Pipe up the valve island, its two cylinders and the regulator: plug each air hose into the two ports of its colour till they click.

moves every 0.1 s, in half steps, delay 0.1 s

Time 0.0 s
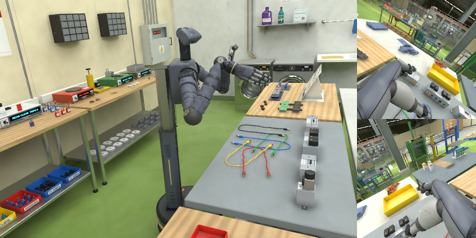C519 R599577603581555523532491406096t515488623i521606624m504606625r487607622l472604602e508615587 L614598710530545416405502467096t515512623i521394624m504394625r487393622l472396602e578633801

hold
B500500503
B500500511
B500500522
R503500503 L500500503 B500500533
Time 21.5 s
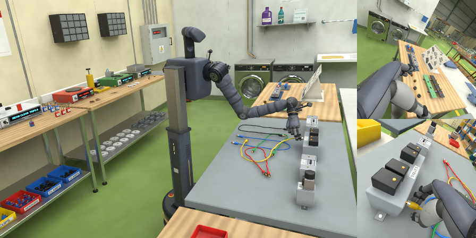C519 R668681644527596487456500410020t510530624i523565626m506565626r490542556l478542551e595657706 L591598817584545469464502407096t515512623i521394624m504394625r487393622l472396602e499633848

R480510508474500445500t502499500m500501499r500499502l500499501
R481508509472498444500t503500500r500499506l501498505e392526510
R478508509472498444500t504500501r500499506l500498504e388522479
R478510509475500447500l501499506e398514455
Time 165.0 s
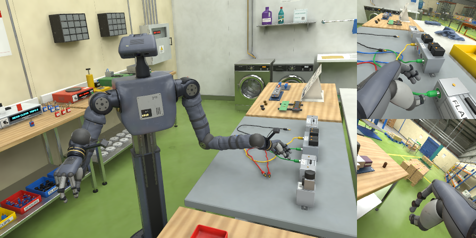C519 R398633455500594465487465407019t511523624i520537619m504578625r490541560l478540554e368654540 L628674583567572481466508406034t515477625i523428625m506428625r490460567l479461560e527664618

L495478603524502540500e534482548
L498486603524502538500e529480549
L498492603522502532500e521480554
L499496605518502525500
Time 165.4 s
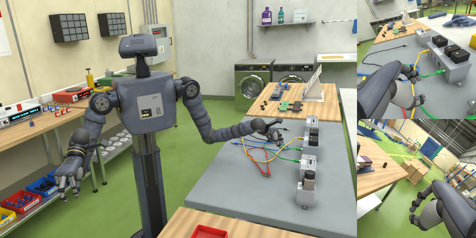C519 R398633455500594465487465407019t511523624i520537619m504578626r490541560l478540554e368654540 L625669606544590495461514409033t515477625i524429626m506429625r490460566l479461560e533660629

L501502606515504516500
L499508608512504508500
L498512606511504500500e465486565
L499516605510506496500e457486565
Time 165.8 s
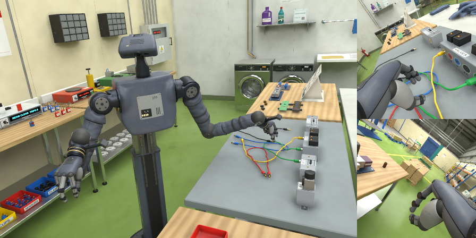C519 R398633455500594465487465407019t511523624i520537619m504578625r490541560l478540554e368654540 L625670629532595504456519412033t515477625i524429626m506429625r490460566l479461560e531657641

L501522603509506495500e453486558
R500500500 L499530602510506496500e456484549
L500534588510504499500e466486540
L501540559508502503500e481490523
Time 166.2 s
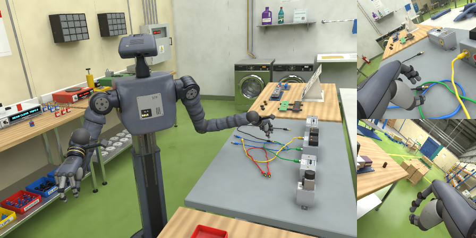C519 R398633455500594465487465407019t511523624i520537619m504578626r490541560l478540554e368654540 L625675652534593509453526416033t515477625i524429626m506429625r490460566l479461560e522654654

L502532531506502503500
L501516510
hold
hold
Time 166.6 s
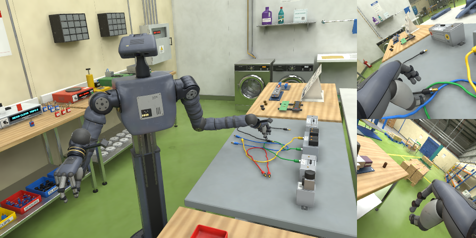C519 R398633455500594465487465407019t511523624i520537619m504578625r490541560l478540554e368654540 L625681660533594513451528418033t515477625i524429626m506429625r490460566l479461560e519652657

hold
L508506500500506511500t500499500i500502500
L515514502496514523500t501491498i500505499m500504499r500500499l500500499
L517516503495518527500t500496500i500504500m500503500r501500500l501500500
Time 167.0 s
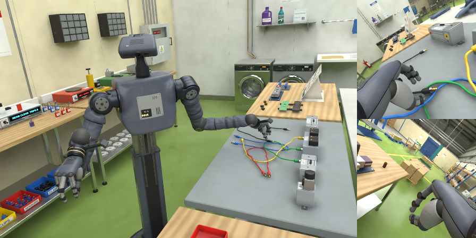C519 R398634455500594465487465407019t511523624i520537619m504578626r490541560l478540554e368654540 L625682660530594512449527418032t515477625i524430626m506429625r490460566l479461560e521652658

L513516502493520528500t500493499i500504499m500503499l500500499
L510514502492520529500t501486496i499508498m500507498r500499498l500500498
L508514503492520527500t500498500i500502500m500502500r499500500l500501500
L507516502494516520500t501492498i499505499m500505499r499500498l500500499
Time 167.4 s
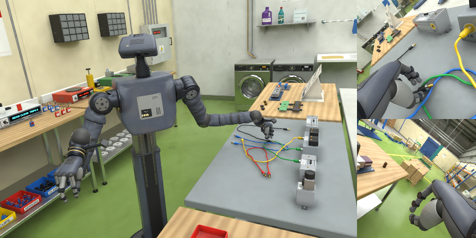C519 R398633455500594465487465407019t511523624i520537619m504578626r490541560l478540554e368654540 L628685660511599504434511426017t515467623i523436625m506434624r491460565l479461559e528647661

L504518502495510513500t499509502i501496501m500498501r500500502l500500501
L501514499497504506500m500498501r500500501
L500510500499502501500
hold
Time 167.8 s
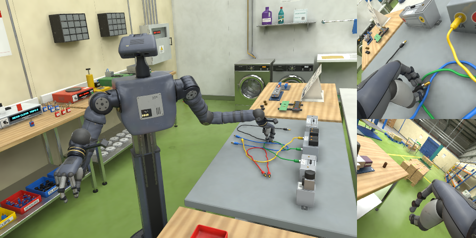C519 R398633455500594465487465407019t511523624i520537619m504578625r490541560l478540554e368654540 L629689660501600500427501432018t515469623i524436625m506435625r490460566l478461559e531645662

Lt500502501
L500502500t500502501
Lt500502501
Li500498501
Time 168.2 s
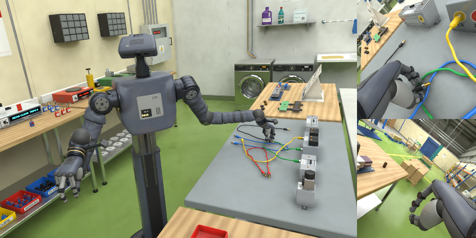C519 R398633455500594465487465407019t511523624i520537619m504578625r490541560l478540554e368654540 L628689660501600500427500432021t515471624i524435625m506434625r490460566l478461559e531645662

Lt499502501
Lt500496500i500504500m500505500
Lt500495500i500505500
Lt500494500i500505500m500505500
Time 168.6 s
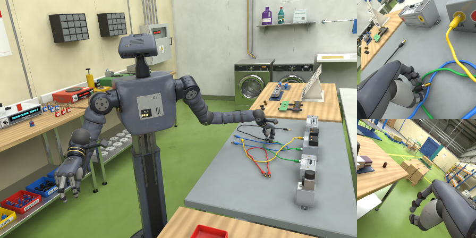C519 R398633455500594465487465407019t511523624i520537619m504578625r490541560l478540554e368654540 L628689660501600500427501432020t515471625i524435625m506435625r490460566l478461559e531645662

Lt500495500i500505500m500505500
Lt500501500i500506500m500499500
Li500507499m500499499
Lt500492498i499504499m500504499
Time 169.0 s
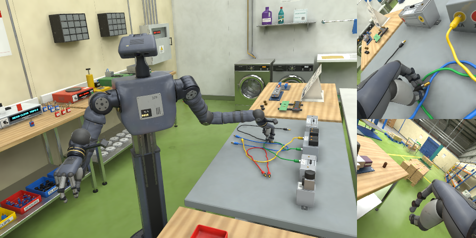C519 R398633455500594465487465407019t511523624i520537619m504578626r490541560l478540554e368654540 L629689660501600500427501432013t515468625i524440626m506439626r490460566l478461559e531645662

Lt501480494i498507497m500510497r500500498l501500498
Lt503471489i497511495m499514495r500500497
Lt503469487i497514494m499515493l501499497
Lr500500497
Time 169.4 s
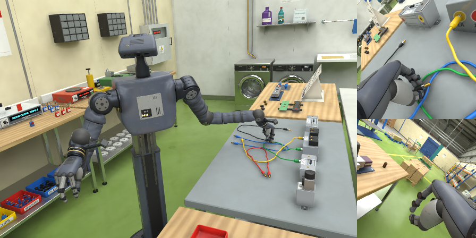C519 R398633455500594465487465407019t511523624i520537619m504578625r490541560l478540554e368654540 L628689660501600500427501432011t515466625i524442626m507439626r490460564l479461558e531645662

Lr500500497l501499498
L499490499l500500498
L496468498r500500497l500500498e504488513
L492442488
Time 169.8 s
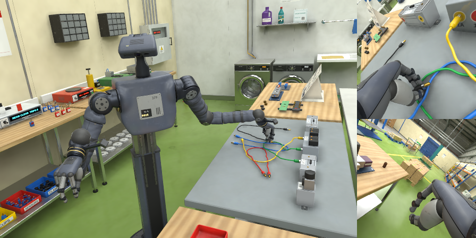C519 R398633455500594465487465407019t511523624i520537619m504578625r490541560l478540554e368654540 L628689660501600500427500432010t515465624i524442626m506439626r490460561l479460555e531645662

L487420471500498500500r500499497l500499498
L481416450499496496500
L478426430497494491500
L477440417498492489500r500499498l500499498e512510483
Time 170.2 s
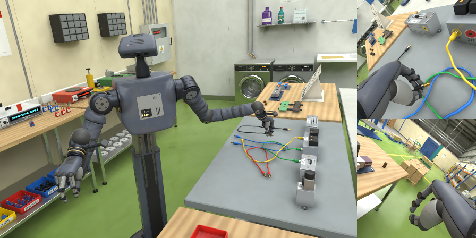C519 R398633455500594465487465407019t511523624i520537619m504578625r490541560l478540554e368654540 L626674654502600500428501431010t515465624i524442626m507439626r490459558l478459553e532643664

L476452410499490484500e515512478
L475462403499490482500e515516469
L475472400501490480500r500498499
L477480399498490480500
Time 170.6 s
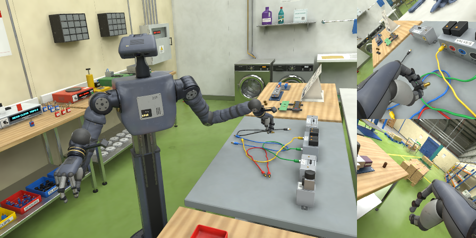C519 R398633455500594465487465407019t511523624i520537619m504578625r490541560l478540554e368654540 L621663635514599499433509426010t515465624i524442626m507439626r490458556l478458551e534646659

L477486396498490480500
L477490396498490483500e526518449
L478494397495492486500e530514444
L481500397492492488500e528516433
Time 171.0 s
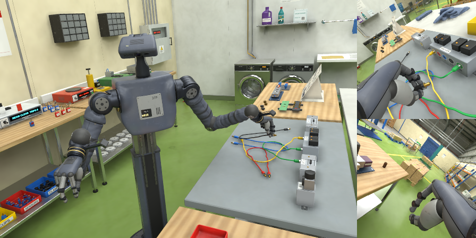C519 R398633455500594465487465407019t511523624i520537619m504578625r490541560l478540554e368654540 L616659613529596500441518421010t515465624i524442626m507439626r490457555l478458551e539650649

L481504397490490493500e510532406
L482508399487490498500e486544376
L482514396486492502500e473540369
L484518398487494504500e468528372
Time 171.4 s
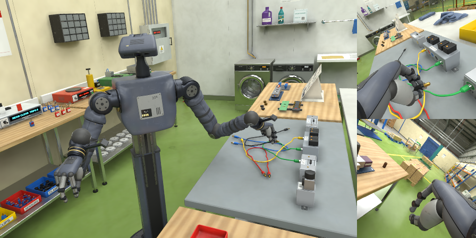C519 R398633455499594465487465407019t511523624i520537619m504578625r490541560l478540554e368654540 L612660591534594496448515416010t515465624i524442626m507439626r490457555l478458551e540657629

L486524400484492504500e456520371
L489534403484492504500e455510384
L490544408487492501500
L494550423489492500500e482498451
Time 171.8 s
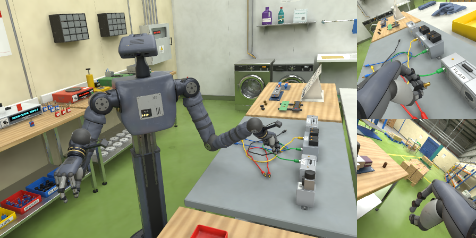C519 R398633455500594465487465407019t511523624i520537619m504578626r490541560l478540554e368654540 L609665569532594488453505412010t514465624i524442626m507439626r490457555l478458551e532661602

L500550453493494498500e494500481
L502536479496496498500e497500497
L502516493
hold
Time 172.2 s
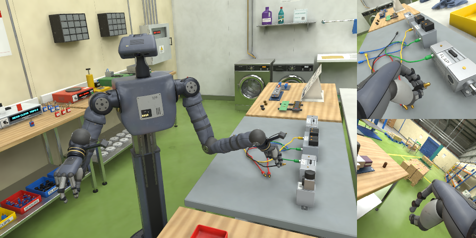C519 R398633455500594465487465407019t511523624i520537619m504578625r490541560l478540554e368654540 L609675557534593485458500409010t514465624i524442626m507439626r490457555l478458551e530661595

hold
hold
L500500500
hold
